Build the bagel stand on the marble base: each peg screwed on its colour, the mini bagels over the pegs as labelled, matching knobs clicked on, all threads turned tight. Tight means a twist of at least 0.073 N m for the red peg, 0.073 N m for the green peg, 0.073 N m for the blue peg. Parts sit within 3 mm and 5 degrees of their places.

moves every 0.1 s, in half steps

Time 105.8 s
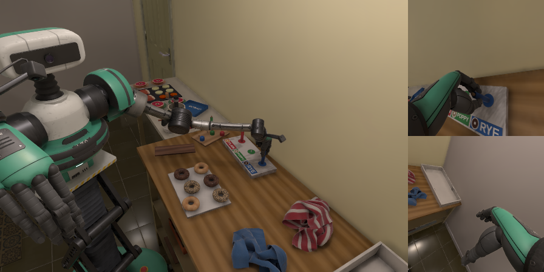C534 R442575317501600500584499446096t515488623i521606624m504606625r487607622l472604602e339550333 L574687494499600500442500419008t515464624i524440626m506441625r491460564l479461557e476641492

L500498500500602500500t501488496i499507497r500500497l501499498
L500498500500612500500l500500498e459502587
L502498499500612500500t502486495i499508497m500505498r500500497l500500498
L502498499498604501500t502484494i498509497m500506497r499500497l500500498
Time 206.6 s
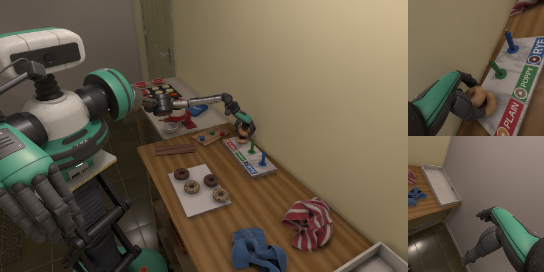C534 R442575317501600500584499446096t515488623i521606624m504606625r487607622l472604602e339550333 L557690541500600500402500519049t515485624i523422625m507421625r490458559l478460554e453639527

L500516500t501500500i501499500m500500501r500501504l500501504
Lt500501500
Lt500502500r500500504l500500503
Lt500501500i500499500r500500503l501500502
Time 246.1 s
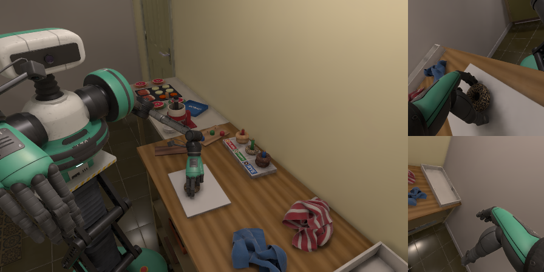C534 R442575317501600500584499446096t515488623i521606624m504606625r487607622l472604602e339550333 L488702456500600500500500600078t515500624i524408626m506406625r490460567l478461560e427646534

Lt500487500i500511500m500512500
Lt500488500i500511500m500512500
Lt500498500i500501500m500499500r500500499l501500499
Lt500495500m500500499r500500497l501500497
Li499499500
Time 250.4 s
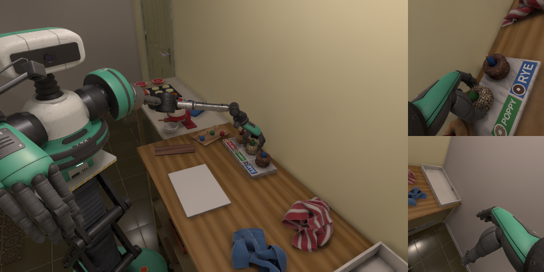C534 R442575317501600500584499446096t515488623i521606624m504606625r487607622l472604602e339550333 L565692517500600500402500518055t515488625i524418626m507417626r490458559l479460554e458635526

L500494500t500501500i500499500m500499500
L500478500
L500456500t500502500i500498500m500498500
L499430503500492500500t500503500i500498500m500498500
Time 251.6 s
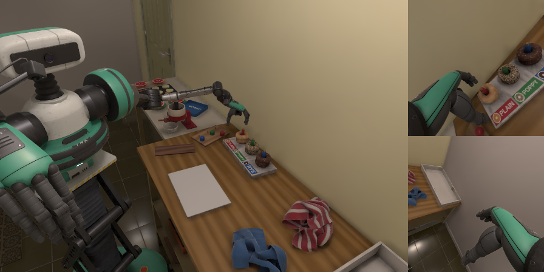C534 R442575317501600500584499446096t515488623i521606624m504606625r487607622l472604602e339550333 L545673545501600500402501480082t515502625i524405626m507405626r490459563l478460558e437637537

L432530588501468502500l500501501
L440554579501468502500r500500502e453522499
L452572566501468502500r500501501
L468580542500474500500r500501501l501500501
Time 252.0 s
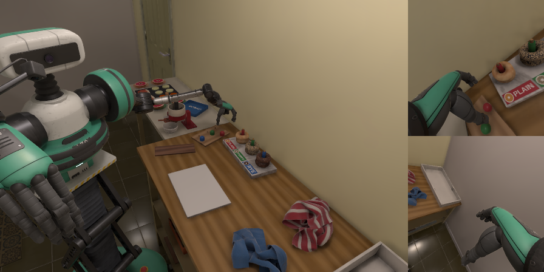C534 R442575317501600500584499446096t515488623i521606624m504606625r487607622l472604602e339550333 L532683561500600500409500458082t515502625i523405626m507405626r490459565l478461559e427642536

L484572520500484500500r500501501l501500501
L494544506502492499500
L500516500
hold
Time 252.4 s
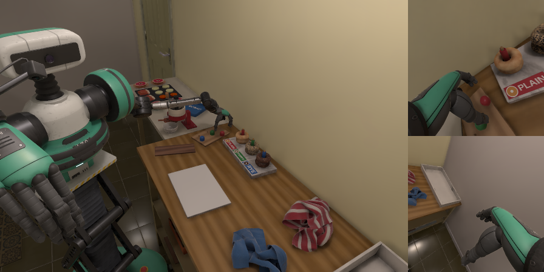C534 R442575317501600500584499446096t515488623i521606624m504606625r487607622l472604602e339550333 L531693564501600500413501451082t515502625i523405626m507405626r490460566l479461560e426645534

hold
L496508499t500499500i500502500m500502500
L496518499t500493500i500507500m500508500
L496524499t500490500i500511500m500511500
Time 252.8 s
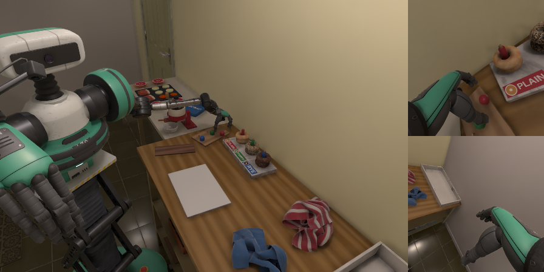C534 R442575317501600500584499446096t515488623i521606624m504606625r487607622l472604602e339550333 L530694564500600500413500451077t515500625i523408626m507407626r490460566l479461560e425646534

L498524501t500490500i500511500m500511500
L500524500t500490500i500511500m500512500
L500524500t500491500i500510500m500506500
L500524500t500491500i500505500m500506500
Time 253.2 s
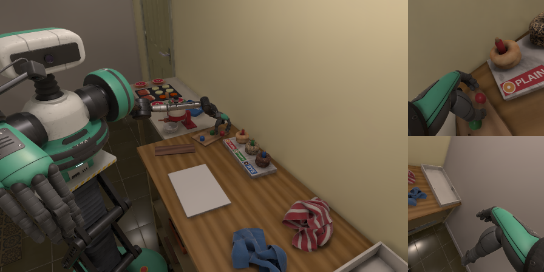C534 R442575317501600500584499446096t515488623i521606624m504606625r487607622l472604602e339550333 L530700564500600500413500451051t515487625i523422626m507421626r490460566l479461560e426647533

L500522500t500501499m500503499
L499514498t501495499i500504499m500507498r500500499l500500499
Lt500497500i500502500m500502500r499500500l500501500
Lt500493500i500504500m500503500l500500499
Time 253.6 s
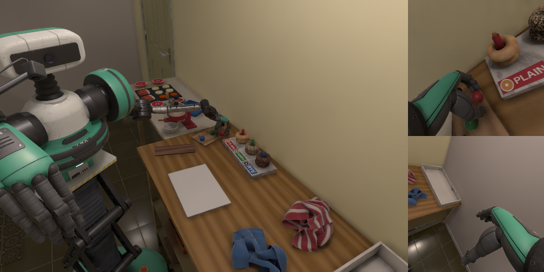C534 R442575317501600500584499446096t515488623i521606624m504606625r487607622l472604602e339550333 L530703563500600500413501451043t515484624i523426625m507426625r490460565l479461559e426648532

Lt500499500i500499500m500498500r500500501l500500501
Lt500499500i500503500m500503500
L501500502t500494500i500507500m500508500
L499500504500498500500t500489500i500512500m500511500
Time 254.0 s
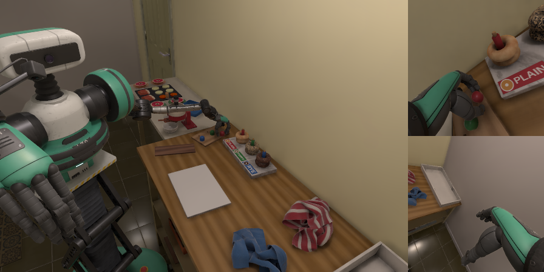C534 R442575317501600500584499446096t515488623i521606624m504606625r487607622l472604602e339550333 L530703564500600500413501451035t515479624i523429626m507429625r490460566l479461560e426648532

Lt500489500i500505500m500505500l500500499
L501498502t500496500i500506500m500505500
Lt500498499i500501499m499502499r500500499
Lt500495498i500504499m499505498r500500497l501500497
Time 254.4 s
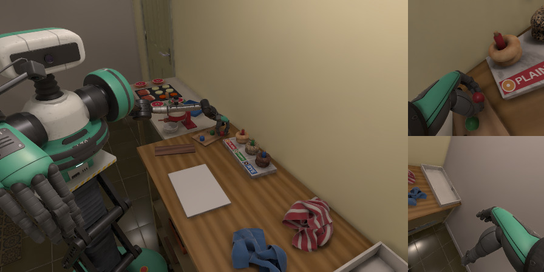C534 R442575317501600500584499446096t515488623i521606624m504606625r487607622l472604602e339550333 L530703564500600500414501450023t515473625i524436626m507434626r490460566l478461559e426648532

Li500502499m500503498
L500496500t501491498i500504499m500505499r500500497
L499482498r500500497l500500498
L501462497500502500500r500500497l500500498
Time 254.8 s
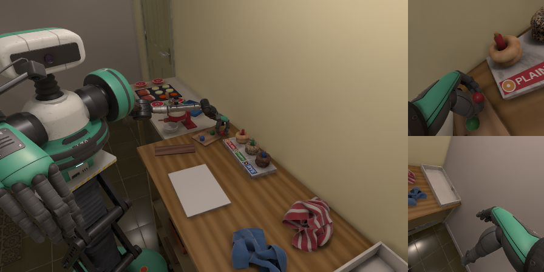C534 R442575317501600500584499446096t515488623i521606624m504606625r487607622l472604602e339550333 L530701564500600500413501450022t515473624i524437625m506435626r490460562l479461556e426648532

L505436496t500495499i499502500m500504499r500500497l500500498
L513416489r500499498l500499498e508474518
L526408477
L541410465
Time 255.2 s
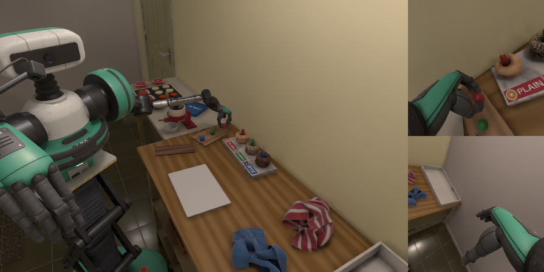C534 R442575317501600500584499446096t515488623i521606624m504606625r487607622l472604602e339550333 L532688563501600501413501451022t515473624i524437626m506435626r491460560l479460554e427643535

L556422454
L566434444
L573448440
L572460438498500501500e569456498
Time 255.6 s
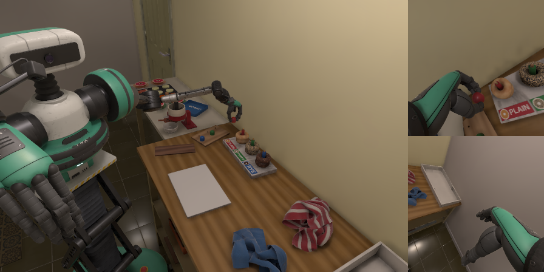C534 R442575317501600500584499446096t515488623i521606624m504606625r487607622l472604602e339550333 L546672551500600501413500451022t515473624i524437626m506435626r490459559l479460554e440637536

L561484448e556460496
L546502461t500494499m500505498r499499500
L525508479t500493499i500503499
Lr500499499
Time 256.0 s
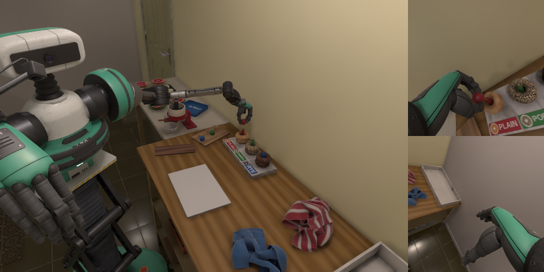C534 R442575317501600500584499446096t515488623i521606624m504606625r487607622l472604602e339550333 L555670542499600500413500451022t515473624i524437626m506435626r490459559l479460554e449631534

Ll500499499
Lt500494499i499501500m500504499
L501502502l501500500
L503516503r500500501
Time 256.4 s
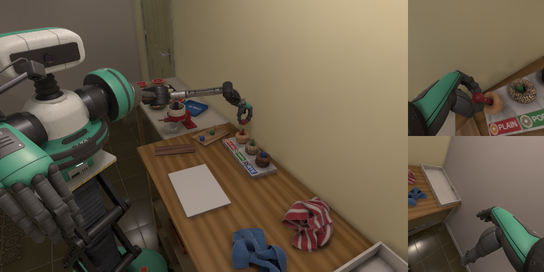C534 R442575317501600500584499446096t515488623i521606624m504606625r487607622l472604602e339550333 L555670542500600500413500451022t515473625i524437626m506435626r490458559l478459553e449631534

L506532504i500502499m500504498
L504534505
L503528501
L500520500
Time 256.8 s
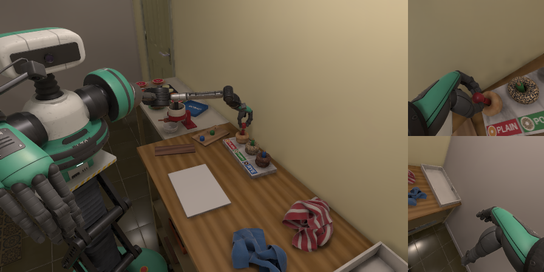C534 R442575317501600500584499446096t515488623i521606624m504606625r487607622l472604602e339550333 L556677543500600500413500451022t515474625i524437625m507435625r490458560l479459553e450632533

L498514501
L498512501
L500512500
hold
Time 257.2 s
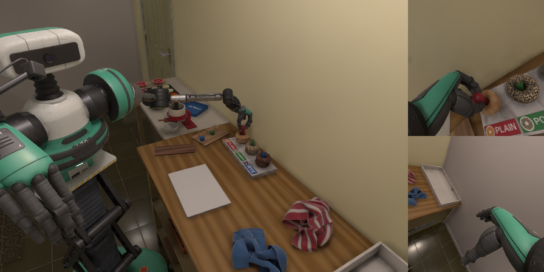C534 R442575317501600500584499446096t515488623i521606624m504606625r487607622l472604602e339550333 L556680543500600500413500451022t515474625i524437625m507435625r490458560l479459553e449633533

L500502500
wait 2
Lt500497499i500501500m500502499
L500500500500498500500t500501500i500501500m500501500
L500492500i500499500m500499500
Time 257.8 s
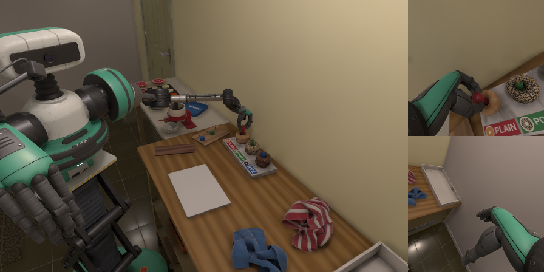C534 R442575317501600500584499446096t515488623i521606624m504606625r487607622l472604602e339550333 L556680543500600500413500450023t515474625i524437625m507435625r490458560l479459553e450633533

L500486500500500500500t500502500i500498500m500498500
L500488500t500502500i500497500m500497500
Lt500503500i500497500m500497500
Lt500501500i500496500m500497500r500500502l500501502
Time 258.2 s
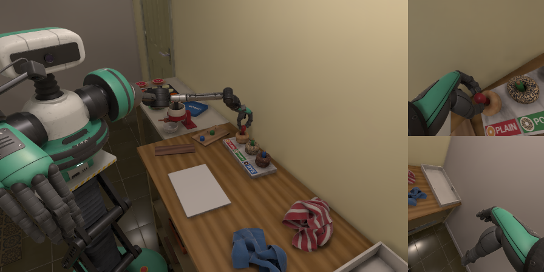C534 R442575317501600500584499446096t515488623i521606624m504606625r487607622l472604602e339550333 L556678543500600500413500450028t515477625i524434625m507432625r490458560l479459553e450633533

Lr500500503
Lt500495500i500503500m500503500r500502506l500501506
Lt500489500m500510500
Lt500493500i500505500m500511500
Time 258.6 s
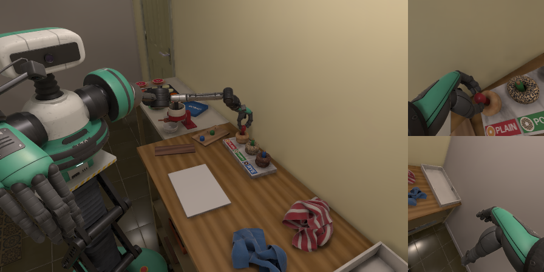C534 R442575317501600500584499446096t515488623i521606624m504606625r487607622l472604602e339550333 L556678543500600500413500450024t515473625i524435625m507434626r491460565l479461559e450633533

Lt500497500i500505500m500506500
Lt500500499i500505500m500500499
L500502500t500495499i499500500m499503499
L500504500t501484496i499503499m499508497r500499499l500500499
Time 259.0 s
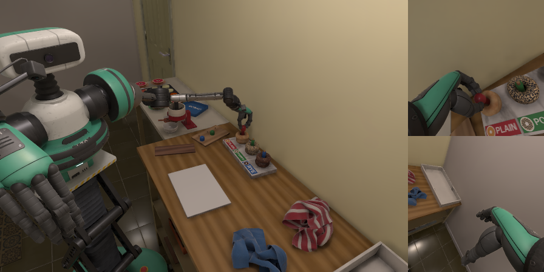C534 R442575317501600500584499446096t515488623i521606624m504606625r487607622l472604602e339550333 L556678543500600500413500450020t515473625i524439626m507437626r491460566l479461560e450633533

L498510501t502476493i498507497m499513495r500500497l500500497
L498516501t502475492i499510497m500513495l501500497
L498522501t502474491i498510496m500514494r500500497
L501530502t502472489i498511496m499516493r500500497l501499498
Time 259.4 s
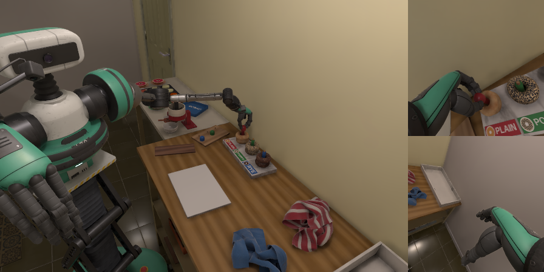C534 R441575317502600500584499446096t515488623i521606624m504606625r487607622l472604602e339550333 L556678543501600500413501450017t516470625i524439625m507437626r491460563l479461557e450633533

L501536502t502470489i498512496l500500498
L499540503t503470488i498511496r499500497l500500498
L499540503r499500497l500500498
hold
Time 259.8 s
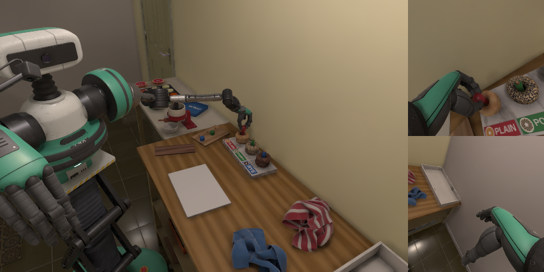C534 R440575317502600500584499446096t515488623i521606624m504606625r487607622l472604602e339550333 L556679543502600500413502450016t515470624i523440624m505438625r490460559l479460554e450633533

L499538504499500504500r500499498l500499498
hold
L499536504t503473491i499508497m501514495r500499498l500499498
L499524504t502479493i499506498m501511496r500499498
L499510503t501483495i499504499m501509497
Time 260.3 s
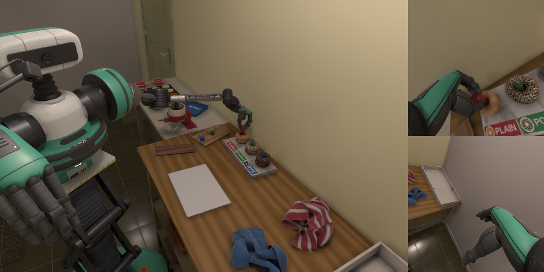C534 R441575317502600500584499446096t515488623i521606624m504606625r487607622l472604602e339550333 L556679543501600501413501451017t515471624i524440624m506438625r490459557l478459552e450633533

L499502503t501486496i499503499m500508497r500498499l500499499e496492508
L499496503t500488497i499502499m500508498e498492507
L498492501t500489497i500501499m500507498
L500488500t500490498i500501500m500506499
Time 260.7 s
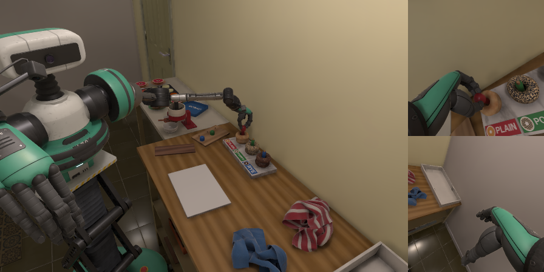C534 R442575317501600500584499446096t515488623i521606624m504606625r487607622l472604602e339550333 L556678543500600500413500450018t516471624i524439624m506437626r490457556l478458551e449632534

Lt499493499i500501500m500505498r500500501l501501501
Lt499495499r500501503l501501502
Ll501501503
Lr500501503
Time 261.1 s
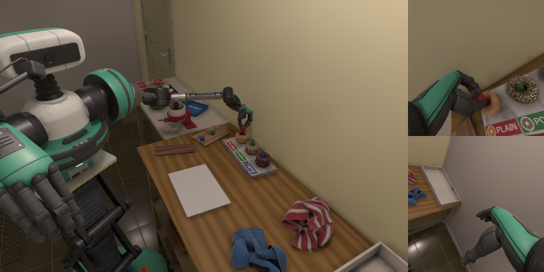C534 R442575317501600500584499446096t515488623i521606624m504606625r487607622l472604602e339550333 L556677543500600500413500450017t516471625i524439625m506438626r490458559l479459553e450632534

L500498500t499496499m500503499r500500501
Lt500498500i499500500m500501500r500500499l500500499
L500494500t500501500i500499500m500499500
L500480500t500501500i500498500m500498500
L496466501500498500500t500502500i501497500m500498500
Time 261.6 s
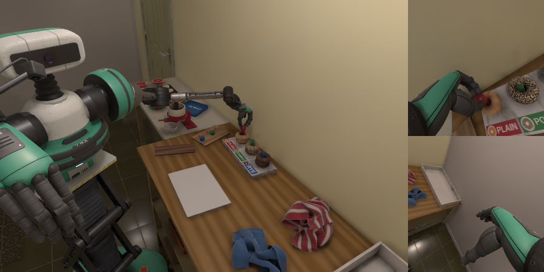C534 R442575317501600500584499446096t515488623i521606624m504606625r487607622l472604602e339550333 L556676543500600500413500450019t516472625i523438625m506437626r490458558l478459553e450631534

L478460511500488500500t500505500i500494501m500493500r500500502l500500502
L456464525500476500500t500509500i500489501m500489500l500501504
L433488539500468500500t499509499i500489500m500489499r500503504
L416510547500464500500i500492500r500502504l500500503
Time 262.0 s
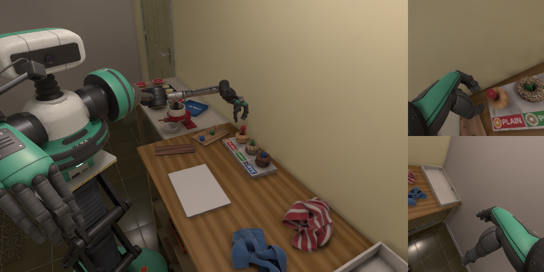C534 R442575317501600500584499446096t515488623i521606624m504606625r487607622l472604602e339550333 L550669547500600500419500441033t516478625i524430626m506429626r490459560l478460555e444634535

L411526551500462500500l500500502e434538503
L412534552500462500500r500500502e435532502
L414540552501464502500r500500502l500500501
L417548549501464502500l501500501
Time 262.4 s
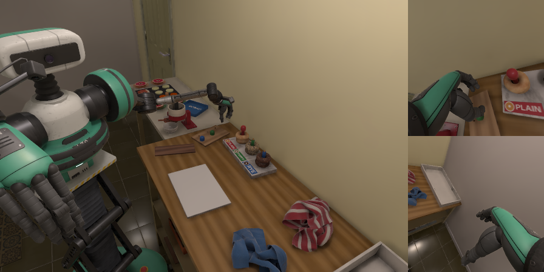C534 R442575317501600500584499446096t515488623i521606624m504606625r487607622l472604602e339550333 L530676559501600500440500420043t515482624i524425626m506424625r491461564l478460558e430642536

L426556544501464502500r500499502l501501502
L434566537500464500500
L456568525500472500500
L475562515501482502500e489512491
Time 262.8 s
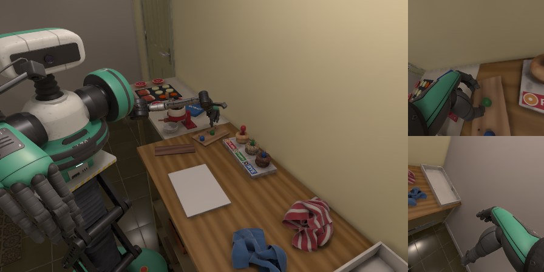C534 R442575317501600500584499446096t515488623i521606624m504606625r487607622l472604602e339550333 L517688566501600500462500408043t515482624i524425626m506424625r491460566l479461560e422648532

L491536505
L498514501500498500500
hold
hold
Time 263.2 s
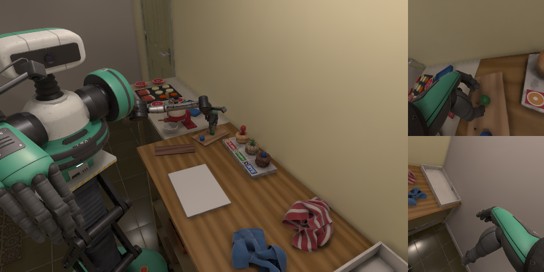C534 R442575317501600500584499446096t515488623i521606624m504606625r487607622l472604602e339550333 L516693567500600500465500406043t515482624i524425626m506424625r491460566l479461560e422649532

L501520497i500501500
L503540495t500495500i500503500m500502500l500500499
L501546496t500499500i500501500m500501500l500500499
L499536498t500495500i500503500m500503500
